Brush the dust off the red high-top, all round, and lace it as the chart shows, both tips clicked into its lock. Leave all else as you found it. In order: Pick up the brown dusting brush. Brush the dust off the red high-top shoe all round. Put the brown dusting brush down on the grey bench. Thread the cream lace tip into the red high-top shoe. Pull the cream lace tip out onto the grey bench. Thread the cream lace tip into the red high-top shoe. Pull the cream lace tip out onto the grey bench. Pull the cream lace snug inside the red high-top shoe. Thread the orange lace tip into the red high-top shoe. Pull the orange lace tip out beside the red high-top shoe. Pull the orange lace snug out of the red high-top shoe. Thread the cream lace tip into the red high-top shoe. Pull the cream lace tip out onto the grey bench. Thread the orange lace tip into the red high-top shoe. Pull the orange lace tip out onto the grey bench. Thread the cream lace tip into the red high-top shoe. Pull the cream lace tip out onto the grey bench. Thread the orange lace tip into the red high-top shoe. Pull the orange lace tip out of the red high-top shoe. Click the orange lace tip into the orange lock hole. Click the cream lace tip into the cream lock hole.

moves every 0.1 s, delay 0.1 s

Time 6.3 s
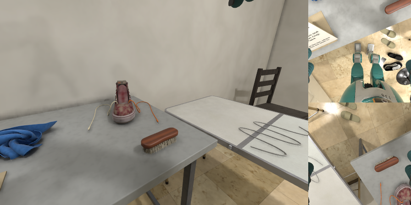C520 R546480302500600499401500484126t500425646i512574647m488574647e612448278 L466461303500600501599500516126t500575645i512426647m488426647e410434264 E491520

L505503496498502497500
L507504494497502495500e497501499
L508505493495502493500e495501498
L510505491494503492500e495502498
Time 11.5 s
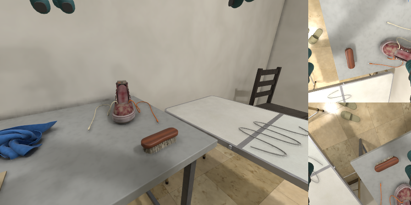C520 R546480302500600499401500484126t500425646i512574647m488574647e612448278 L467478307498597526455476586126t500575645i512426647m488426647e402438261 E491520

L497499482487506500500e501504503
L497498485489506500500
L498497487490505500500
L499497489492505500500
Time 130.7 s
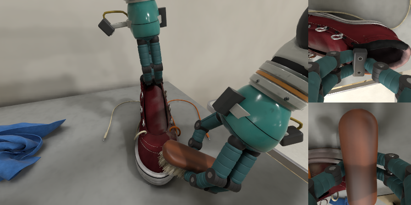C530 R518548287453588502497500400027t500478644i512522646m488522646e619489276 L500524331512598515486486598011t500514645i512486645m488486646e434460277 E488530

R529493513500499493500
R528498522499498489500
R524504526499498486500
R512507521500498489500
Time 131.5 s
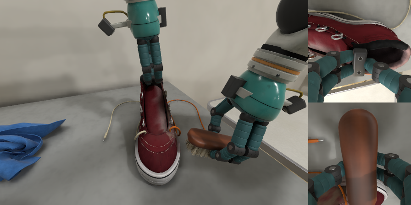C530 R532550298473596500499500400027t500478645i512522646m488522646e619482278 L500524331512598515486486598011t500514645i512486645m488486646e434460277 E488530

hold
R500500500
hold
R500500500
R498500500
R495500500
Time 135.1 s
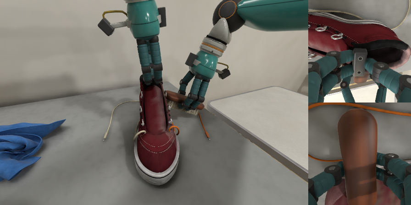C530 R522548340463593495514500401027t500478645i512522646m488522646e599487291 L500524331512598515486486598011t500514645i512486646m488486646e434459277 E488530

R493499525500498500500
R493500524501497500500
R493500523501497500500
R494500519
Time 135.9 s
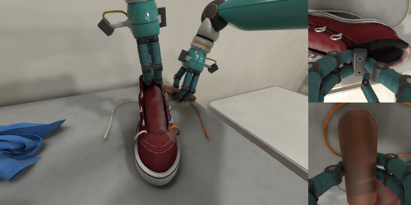C530 R520548350463593494516500401027t500478645i512522646m488522646e587487296 L500524331512598515486487598011t500514645i512485646m488486646e434459277 E488530

R503500475500502500500
R503499475500502500500
R504500474
R504500474
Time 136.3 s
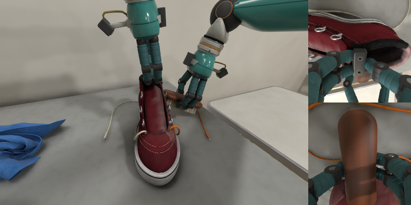C530 R522548341464593495513500401027t500478645i512522646m488522646e597488292 L500524331512598515486487598011t500514645i512485646m488486646e434459277 E488530

R504501474
R503501475
R503502474499499499500
R503502474500499498500
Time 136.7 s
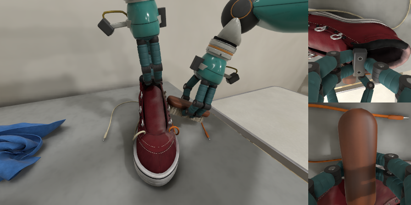C530 R524548329464593496512501401027t500477645i512521646m488521646e605488287 L500524331512598515486487598011t500514645i512486646m488486646e434460277 E488530

R503502474500499496500
R502502474500499495500
R502502474500500496500
R502502475500501496500
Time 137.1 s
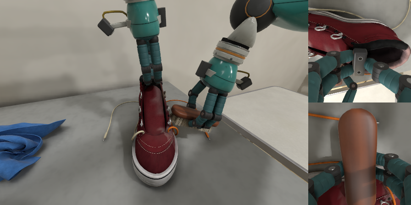C530 R526549318469595496513501401027t500477645i512521646m488521646e609487285 L500524331512598515486487598011t500514645i512486646m488485646e434460277 E488530

R502502475500502496500
R502501475500503497500
R501502476500504498500
R500502476500506499500
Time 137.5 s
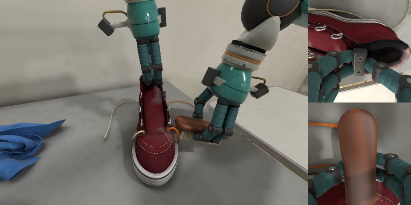C530 R527549309472596498509500400027t500477645i512521646m488521646e613486283 L500524331512598515486487598011t500514645i512486646m488485646e434460277 E488530

R499502476499506500500
R499502478499505500500
R500502488500504500500
R500501497 Li500523491m500527486
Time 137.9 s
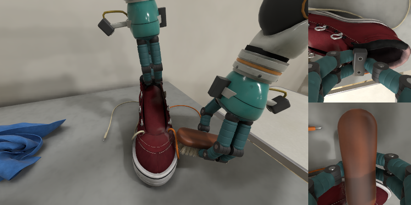C530 R527550298473596500500500400027t500477645i512521646m488521646e615487280 L500524331512598515486487598011t500514645i512486646m488485646e434460277 E488530

hold
hold
R500500503500499499500
R500499511500497499500
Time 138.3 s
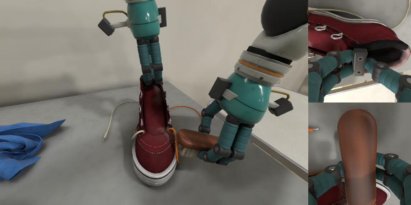C530 R527550298473596500499500400027t500477645i512521646m488521646e615487280 L500524331512598515486487598011t500514645i512486646m488486646e434460277 E488530

R500499520500494500500
R498499524499493500500
R497499524499494500500
R495499525500495502500
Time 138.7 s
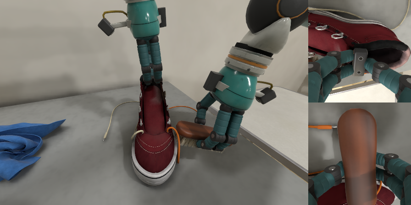C530 R527549306473596497507499400027t500478645i512521646m488521646e613486282 L500524331512598515486486598011t500515645i512486646m488485646e434460277 E488530

R495499525500496503500
R495499525500497503500
R495499525500498504500
R493499525500499505500
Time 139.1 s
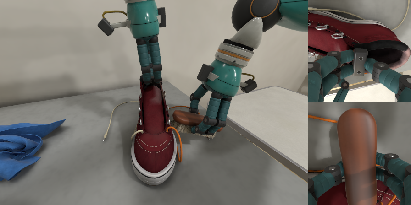C530 R526549316470595495513499401027t500478645i512521646m488522646e610487284 L500524331512598515486486598011t500515645i512486646m488486646e434460277 E488530

R493499525500500505500
R493498525500501504500
R493498525
R494499525500501501500
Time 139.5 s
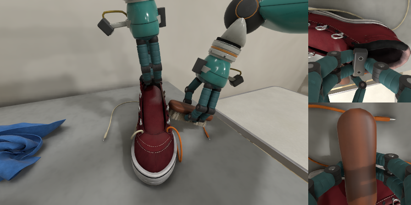C530 R524549327464593495514500401027t500477645i512521646m488522646e606488286 L500524331512598515486486598011t500515645i512486646m488486646e434459277 E488530

R494499525
R495500525
R495500525m500474490
R495500525500500501500
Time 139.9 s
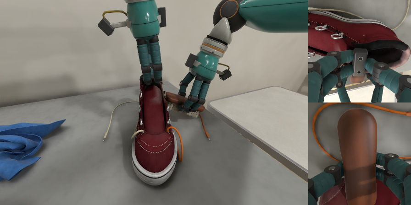C530 R522548338464593495514499401027t500477645i512521646m488521646e600489290 L500524331512598515486486598011t500515645i512486646m488486646e434459277 E488530

R495499525500499501500
R495499527501499500500
R494499528501499500500m500470488
R492499528501499500500t500528487m500466486
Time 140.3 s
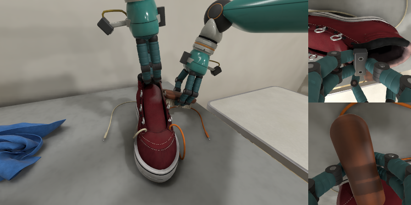C530 R520549347464593492518499402028t500479645i512521646m488527647e591489294 L499523332512598516485486598011t500516645i512486646m488488646e434459277 E488530

R492498525 Lt500467480i500522490m500523487
R498498511t500531483i500475490m500465488
R504501490500503500500m500474491
R506500482501503500500
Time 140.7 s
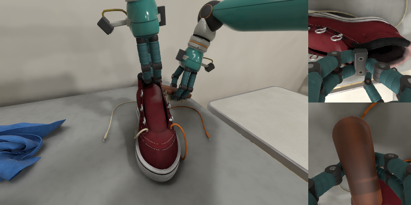C530 R519549353464593493519499402027t500478645i512521645m488525646e582488297 L500524332512598516485486598011t500516645i512486646m488488645e434459277 E488530

R503499480501503500500
R502499480500503500500
R501500483
R499500496
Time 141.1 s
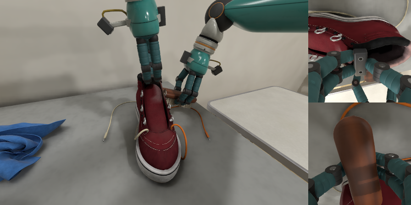C530 R521548346464593495514500401027t500479644i512522646m488525647e592489293 L500524332512598516485486598011t500516645i512486646m488488645e434459277 E488530

R496500510499498500500
R494499518500497500500
R494500520500497500500i500474490m500472490
R494500519
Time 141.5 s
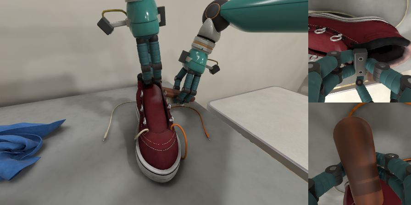C530 R520549350464593494517500401027t500479644i512522646m488526647e589489295 L499524332512598516485486598011t500516645i512486646m488488645e434459277 E488530

R493497516500498501500
R495488509
R498479502
R498474498
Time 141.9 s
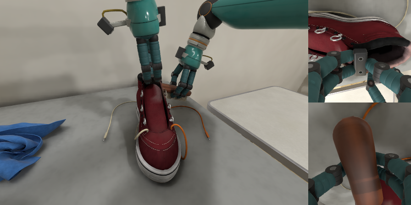C530 R518546355463593493519500402027t500479644i512522646m488526647e581488297 L500523332512598516485486598011t500516645i512486646m488488645e434459277 E488530

R500475496500501501500
R501480493
R503485489499501502500
R504492482499502501500
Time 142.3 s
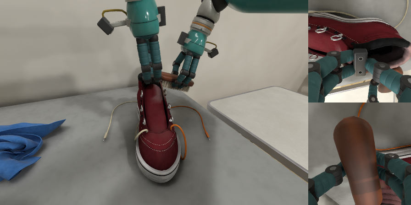C530 R519537353463593493518500402027t500479644i512522646m488526647e585484297 L500523332512598516485486598011t500515645i512486646m488487645e434459277 E488530

R505496477500503501500
R504499475500503501500
R503500474
R502500474
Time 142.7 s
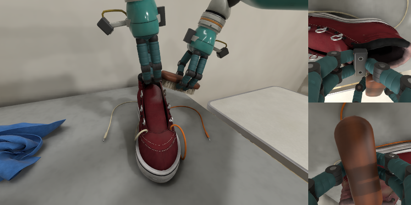C530 R521535344462592495513500401027t500479644i512522646m488525647e594485294 L499524332512598516485486598011t500515645i512486646m488487645e434459277 E488530

R502500474500500500500
R503500474
R503500476t500530484i500473488m500472489
R502500485
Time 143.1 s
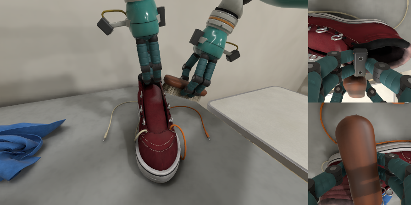C530 R522535334462592496512501401027t500480644i512522646m488525647e602485290 L499524332512598516485486598011t500515645i512486646m488487645e434459277 E488530

hold
hold
hold
R497500504
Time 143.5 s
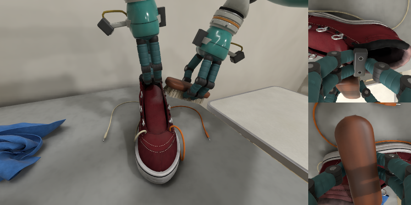C530 R523535331462592495513500401027t500479644i512522646m488525647e605485288 L500524331512598515486486598011t500515644i512486646m488487645e434459277 E488530

R495500513
R495500521
R495500524
R496500523500500500500
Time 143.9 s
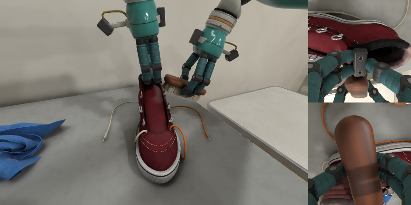C530 R522535337462592495513500401027t500480644i512522646m488526647e601485290 L499524332512598516485486598011t500515644i512486646m488487645e433459277 E488530

R496500523
R495500523500499500500
R495501522500497500500
R494500521500497500500
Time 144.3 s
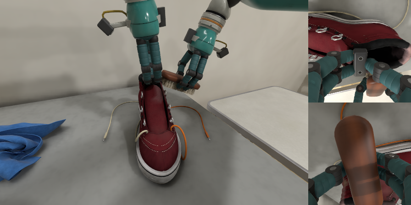C530 R521535347461592494515500401027t500480644i512522646m488526647e594485294 L500524331512598516485486598011t500515644i512486646m488487645e434459277 E488530

R493500521500498500500
R497500511
R502500494501501499500
R505500483501503499500
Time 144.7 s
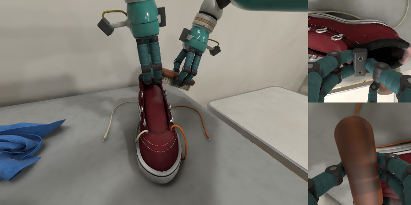C530 R519535352462592493518499402027t500480644i512522646m488525647e586484297 L500524331512598516485486598011t500515644i512486646m488487645e434459277 E488530

R505500479500503500500
R503500478500502500500
R502500478500502500500
R501500477t500530485i500473488
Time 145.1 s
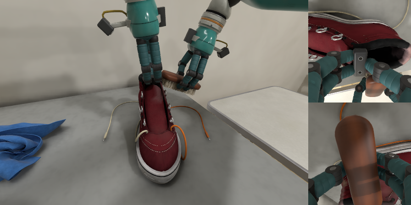C530 R521535344462592495514500401027t500479644i512522646m488525647e594485293 L500524331512598515485486598011t500515644i512486646m488487645e434459277 E488530

R502500476
R503500477
R503501478
R501500489
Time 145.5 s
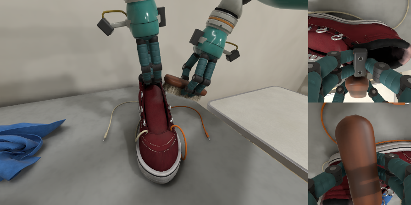C530 R523535334462592495512500401027t500479644i512522646m488525647e602486290 L500524331512598516485486598011t500515644i512486646m488487645e434459277 E488530

R497500506
R495500519
R495500524
R495500524
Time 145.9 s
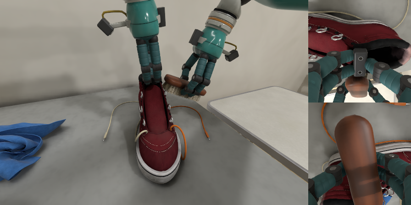C530 R522535337462592495513500401027t500480644i512522646m488525647e601487290 L500524332512598516485486598011t500515644i512486646m488487645e434459277 E488530

R496499523500499500500
R496500523500498500500
R495500523500498500500
R494500522500497500500
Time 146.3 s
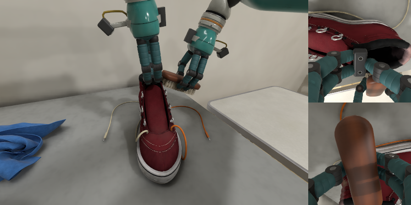C530 R521535347462592493515499401027t500479644i512522646m488525647e594486294 L500524331512598516485486598011t500515644i512486646m488487645e434459277 E488530

R494500521501497500500
R494500515
R497500507
hold
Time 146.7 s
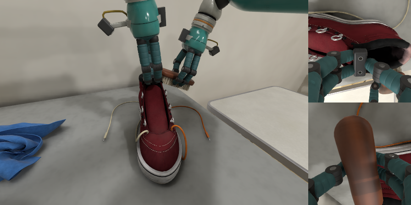C530 R519535354462592492519500402027t500479644i512522646m488525647e585485297 L500524331512598516485486598011t500515644i512486646m488487645e434459277 E488530

hold
R500500500500500500500
R502500502
R503500503
R505500504
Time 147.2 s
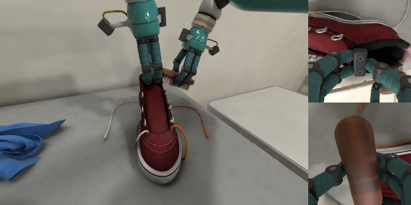C530 R519535354462592492519500402027t500479644i512522646m488525647e584484297 L500524331512598516485486598011t500515644i512486646m488487645e434459277 E488530

R506500503
hold
R502500501
hold
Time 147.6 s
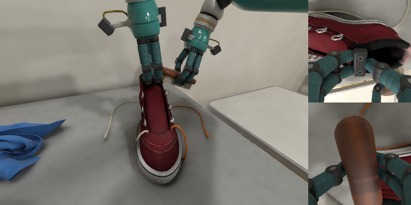C530 R521535355462592493519500402027t500479644i512522646m488525647e584484297 L500524331512598516486486598011t500515644i512486646m488487645e434459277 E488530

hold
hold
R503500499500501500500 L503501500500501500500 B500500502
R507500499 L506501500500502500500 B500500505
R511500499500502500500 L510500500500502500500 B500500509
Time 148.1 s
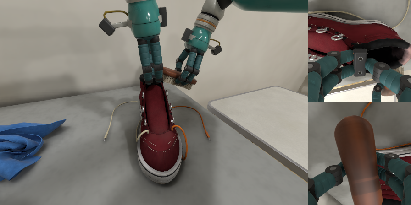C530 R522535355462592493518500402027t500479644i512522646m488525647e585484297 L501524331512598515486487598011t500515644i512486646m488487645e434460277 E488530

R514499498500503500500 L513500500500503500500 B500500513
R518499498500504500500 L515501500500504500500 B500500516
R520500497500504500500 L518501500501504500500 B500500519
R522500497500504500500 L519501500501504500500t500468481i500523489m500524488 B500500520
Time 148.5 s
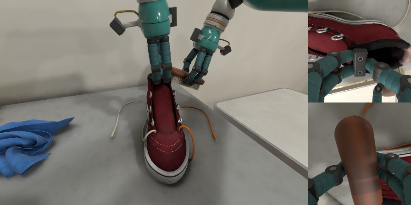C530 R528535355462592495513500401027t500479644i512522646m488525647e591485295 L506524332513598514491487599011t500515644i512486646m488487645e439460278 E488530

R523499496500504500500 L520500499500504500500 B500500521
R523500496500504500500 L520500499500504500500 B500500522
R522500495500504500500 L520501499500505499500 B500500522
R521500495500504500500 L519501499501504499500 B500500520
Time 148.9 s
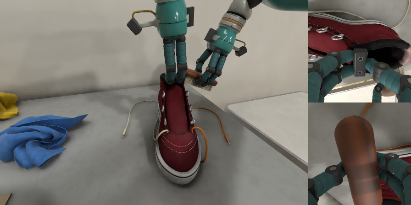C530 R538535353462592497507500400027t500479644i512522646m488525647e599485291 L514524331514598514497487599011t500515644i512486646m488487645e447461279 E488530

R519500496500503500500 L517500498501504500500 B500500518
R516500496500503500500t500529486i500472487 L514500498 B500500515
R513500496 L512501499500502500500 B500500512
R509499498500502500500 L508501499500502500500 B500500509
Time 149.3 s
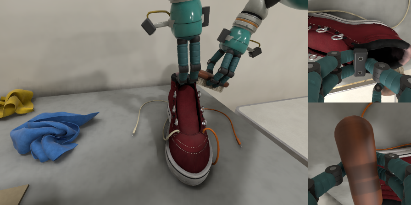C530 R545535351462592499502500400027t500479644i512522646m488525647e606485287 L521524331514598513501486599011t500515644i512486646m488487645e452462279 E488530

R505499499 L505500499
hold
hold
R500500500
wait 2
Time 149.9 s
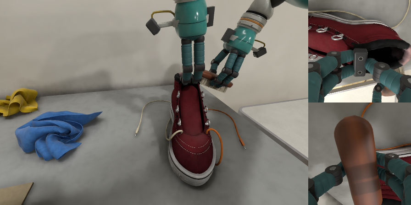C530 R547535351462592500501500400027t500479644i512522646m488525647e608485286 L522524331514598513503487599011t500515644i512486646m488487645e454462278 E488530

R500499506496498500500 L500502500
R499497512492497501500 L500504500
R494496516490496501500 L500505500
R490496517490495501500
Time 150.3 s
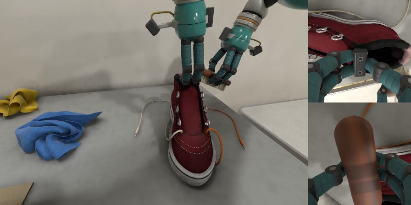C530 R547535354461592492504493400027t500479644i512522646m488525647e603484290 L522524331515598513503486599011t500515644i512486646m488487645e454462278 E488530

R485496511493496501500
R483497505497498500500
R489499500
R493499497
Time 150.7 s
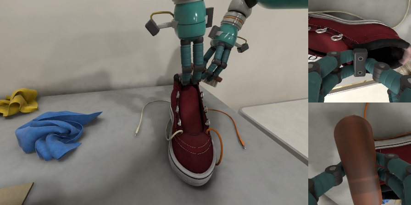C530 R541533358461590482509484402027t500479644i512521646m488525647e588481297 L522524331514598513503487599011t500515644i512486646m488487645e454462278 E488530

hold
R495499498
Rm500474491
hold
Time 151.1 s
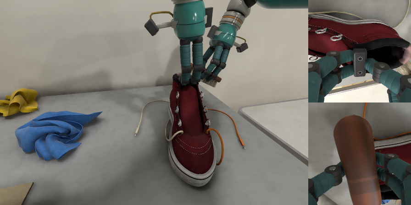C530 R541533357461590482508484402027t500478644i512521645m488524646e588482297 L522524331514598513502487599011t500515644i512486646m488487645e454462278 E488530

R496499498
R496499496
R496499494
R500500500500500500500 L500500500500500500500
hold
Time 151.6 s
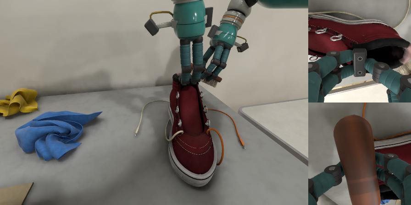C530 R541533357461591483508485402027t500478645i512521645m488523646e589482296 L522524331514598513502487599011t500515644i512485646m488487645e454462278 E488530

hold
hold
hold
Lt500468482i500525488m500524489
R500501500
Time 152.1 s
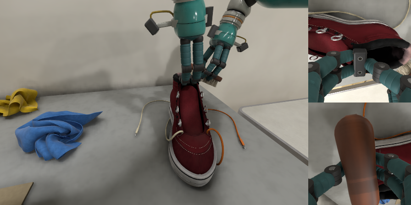C530 R541533357461590483508485402027t500478645i512521645m488523646e588482297 L522524330514598512502487599011t500515644i512486646m488487645e454462278 E488530

R500509501
R500519501
R501524501
R500525501
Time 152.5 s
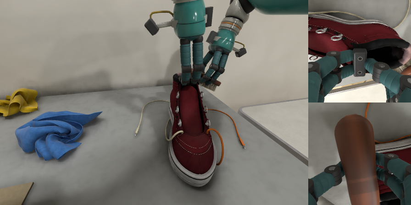C530 R541538357461590482508484402027t500478645i512521645m488523646e587483297 L522524331514598512502487599011t500515644i512486646m488487646e454462278 E488530

R500525501
R500524501
R499509499
R499489497
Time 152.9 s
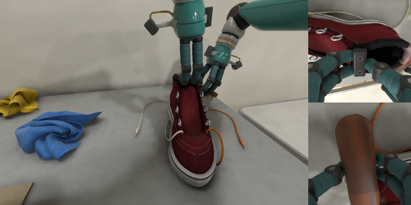C530 R541548358461590482508484402027t500478645i512521645m488523646e584487296 L522524331514598512502487599011t500515644i512486646m488487646e454462278 E488530

R499477497i500474488m500477491
R498474498
R498474499
R499476498
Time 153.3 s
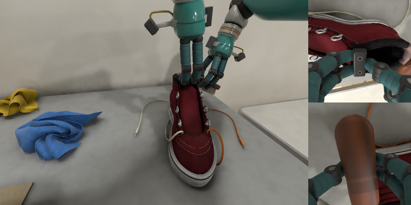C530 R541540357461591483508485401027t500478645i512521645m488523646e587485296 L522524330514598512502487599011t500515644i512485646m488486646e454462278 E488530

R500491499
R500511501
R500523501
R500525501
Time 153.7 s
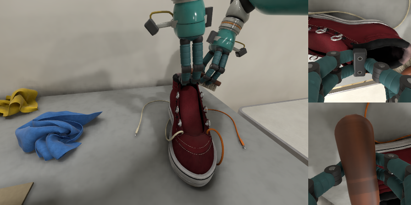C530 R541537357461591483508485402027t500478645i512521645m488523646e588484296 L522524331514598513502487599011t500515644i512485646m488486646e454462278 E488530

R500525501
R500524501
R500509499
R499490497
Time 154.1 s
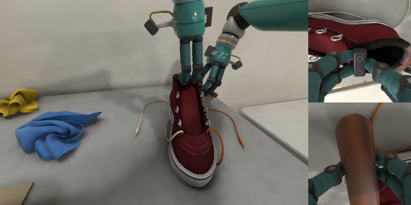C530 R541547358461590482508484402027t500478645i512521645m488523646e585488296 L522524331514598512502487599011t500515644i512485646m488486646e454462278 E488530

R499478497
R498474498
R498473498
R499476498
